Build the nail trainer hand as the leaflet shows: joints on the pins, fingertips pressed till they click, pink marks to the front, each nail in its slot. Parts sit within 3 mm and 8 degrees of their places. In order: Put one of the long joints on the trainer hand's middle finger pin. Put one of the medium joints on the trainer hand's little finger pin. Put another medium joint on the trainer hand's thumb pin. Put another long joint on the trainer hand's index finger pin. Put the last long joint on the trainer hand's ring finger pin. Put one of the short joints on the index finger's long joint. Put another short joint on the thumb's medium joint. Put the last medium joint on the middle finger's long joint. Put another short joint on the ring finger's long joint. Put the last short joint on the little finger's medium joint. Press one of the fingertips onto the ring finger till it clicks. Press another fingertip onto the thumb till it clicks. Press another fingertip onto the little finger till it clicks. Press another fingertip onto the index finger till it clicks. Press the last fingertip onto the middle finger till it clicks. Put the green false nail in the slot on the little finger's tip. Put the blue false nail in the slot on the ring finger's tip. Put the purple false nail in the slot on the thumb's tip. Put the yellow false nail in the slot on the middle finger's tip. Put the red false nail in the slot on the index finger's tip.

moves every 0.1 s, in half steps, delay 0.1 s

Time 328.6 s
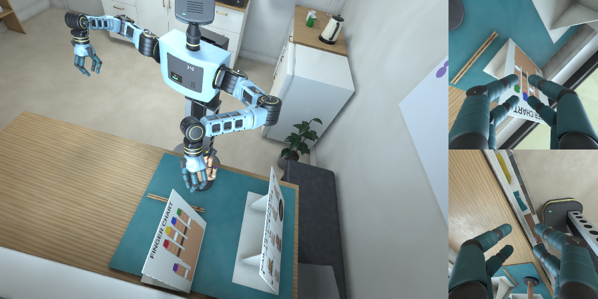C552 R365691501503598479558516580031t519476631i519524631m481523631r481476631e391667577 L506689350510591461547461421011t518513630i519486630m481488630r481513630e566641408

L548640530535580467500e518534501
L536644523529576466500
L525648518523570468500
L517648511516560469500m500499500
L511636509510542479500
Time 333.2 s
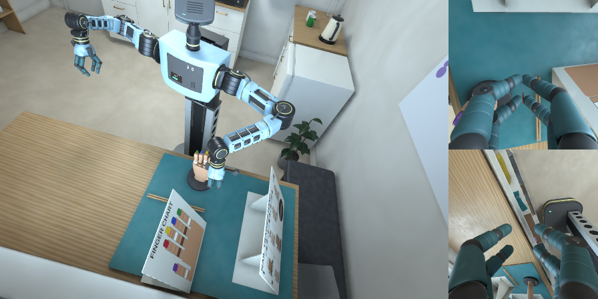C552 R365691501503598479558516580031t519476631i519524631m481523631r481476631e391668577 L529720372510598483471487405000t518505631i519492631m481493631r481508630e587655420

L544390574513506489500
L518402574509506485500
L488418571509504483500
L459438567507502483500
L441456560507502485500t500498499e453450454
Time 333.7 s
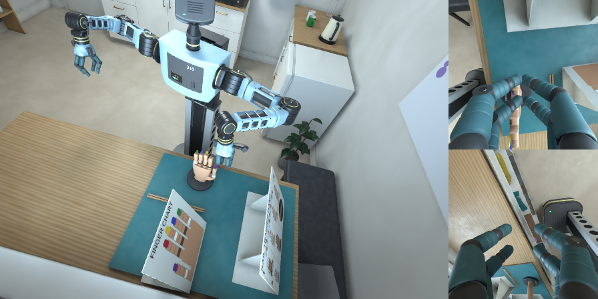C552 R365691501503598479558516580031t519476631i519524631m481523631r481476631e391668577 L534699387517598489466495406000t518505631i519492631m481493631r481508630e594656427

L442474548
L455488535
L474496522502500498500
hold
Li500503499
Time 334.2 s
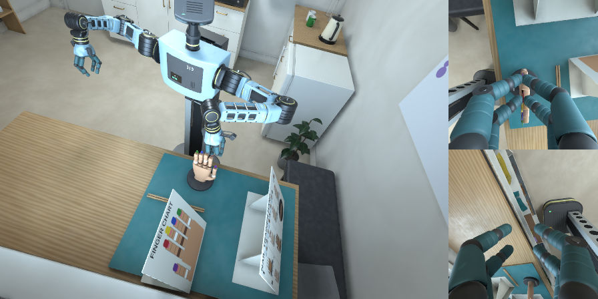C552 R364691501503598479558515580031t519476631i519524631m481523631r481476631e391668577 L524695395523597491465500406000t518505631i519492631m481493631r481508630e586648420

hold
hold
L502504504
L502506504498500500500
L502510506
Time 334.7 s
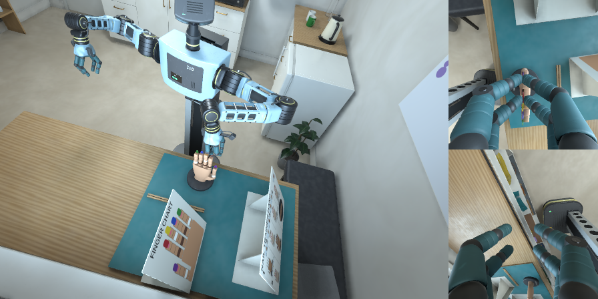C552 R364691500503598479558516580031t519476631i519524631m481523631r481476631e391668577 L524695396522597491465500406000t518505631i519492631m481493631r481508630e586648420

L502510504
L502510504
L502510502
L502508500
L502506500
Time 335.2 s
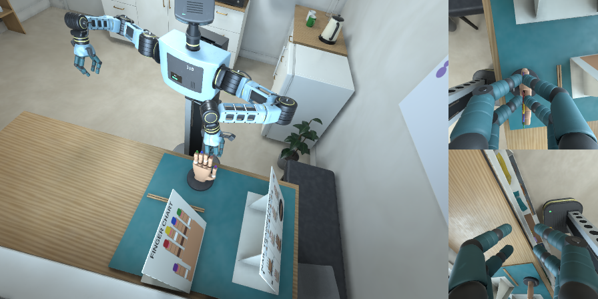C552 R365691500503598479558516580031t519476631i519524631m481523631r481476631e391668577 L524698396523597491465499406000t518505631i519492631m481493631r481508630e586649420

L502504500
L502502500
hold
L502500500
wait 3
L502502502500500502500
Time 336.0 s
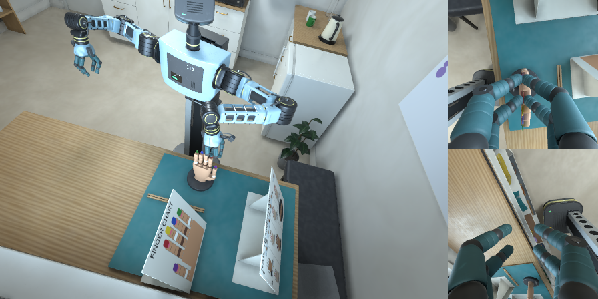C552 R365691500503598479558516580031t519476631i519524631m481523631r481476631e391668577 L524699396523597491465499406000t518505631i519492631m481493631r481508630e586649419

L502504502
L502506502
L502508502
L502510502
L502510502
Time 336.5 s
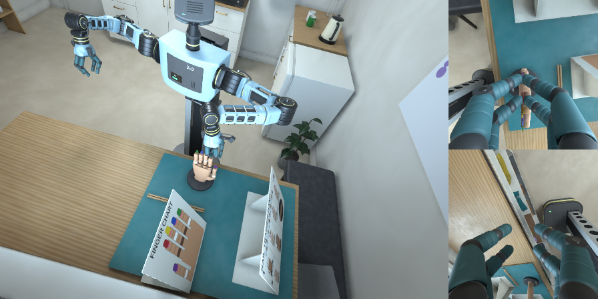C552 R365691501503598479558516580031t519476631i519524631m481523631r481476631e391668577 L524700396522597491465499406000t518505631i519492631m481493631r481508630e586649420

L502508502
L502506502
hold
hold
hold
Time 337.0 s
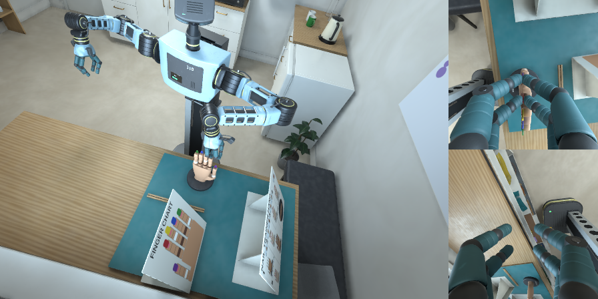C552 R365691500503598479558516580031t519476631i519524631m481523631r481476631e391668577 L524701396522597491465499406000t518505631i519492631m481493631r481508630e586650420

Lt500499499
Lt500502499i500500499m500501499r500499499
Lt500508500i500495500m500496500r500504500
Lt500511500i500492500m500493500r500507500
Li500492501m500492501r500507501
hold
L502496502i500498500m500497500
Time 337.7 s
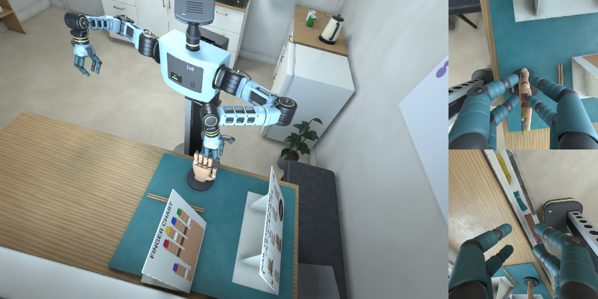C552 R365691500503598479558516580031t519476631i519524631m481523631r481476631e391668577 L524701396522597491465499406014t518516631i519485631m481486631r481514631e586650420

L502476502
L500450502t500499501i500501500
L492414505502500504500
L481384511503500510500t500499500
L465368517509500519500e482454497
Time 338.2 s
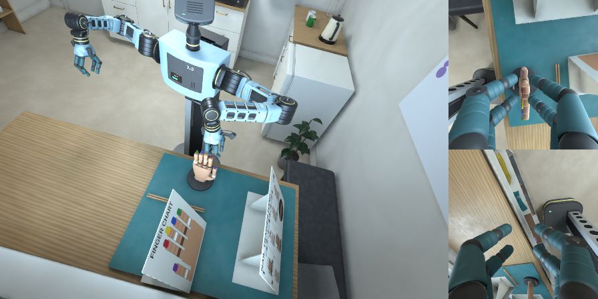C552 R365691500503598479558516580031t519476631i519524631m481523631r481476631e391668577 L523692396520597491465499406015t518516631i519484631m481484631r481515631e586648420

L450368522512500525500e476448494
L438396521512500527500
L434432519510500523500
L443476514509500517500
L459504509505500512500
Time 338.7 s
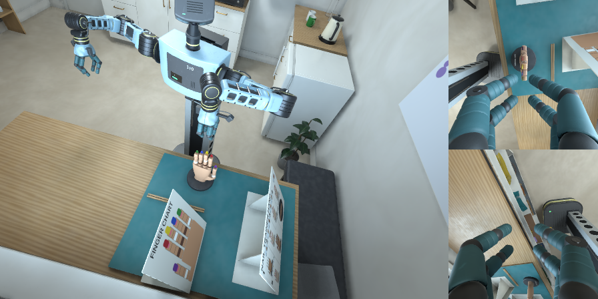C552 R365691501503598479558516580031t519476631i519524631m481523631r481476631e391667577 L511670400505600498465499406014t518515631i519485631m481484631r481515631e581639418

L478514504503498508500
hold
hold
hold
hold
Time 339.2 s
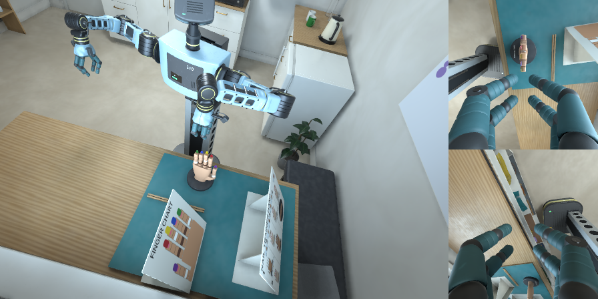C552 R365691501503598479558516580031t519476631i519524631m481523631r481476631e391667577 L507672400500600500466500406014t518515631i519485631m481484631r481515631e578638417

hold
hold
hold
hold
hold
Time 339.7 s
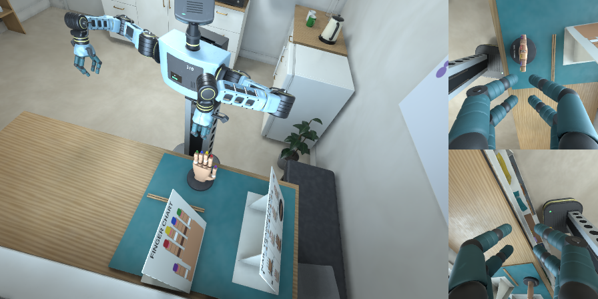C552 R365691501503598479558516580031t519476631i519524631m481523631r481476631e391667577 L507672400500600500466500406014t518515631i519485631m481484631r481515631e578638417

hold
hold
hold
hold
hold
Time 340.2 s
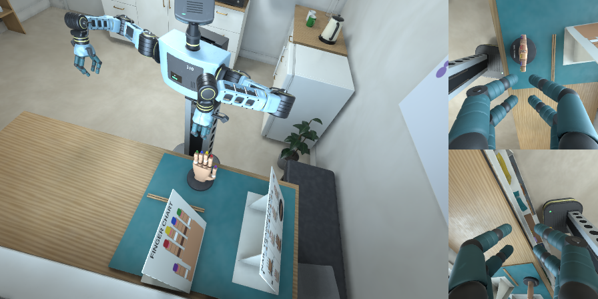C552 R365691501503598479558516580031t519476631i519524631m481523631r481476631e391667577 L507672400500600500466500406014t518515631i519485631m481484631r481515631e578638417

done
